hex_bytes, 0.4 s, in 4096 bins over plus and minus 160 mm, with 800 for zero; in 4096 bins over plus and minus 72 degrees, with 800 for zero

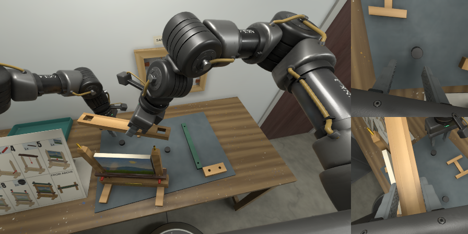R -126 355 276, -55 83 7, 16 2 99, 36. L -289 588 437, 9 100 -1, -3 -1 -100, 45. Base. Camera 697, 0 75 66, 100 0 0

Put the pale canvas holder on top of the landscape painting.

8605D18488377A275FBF686D8B49FC80D788801982800800800
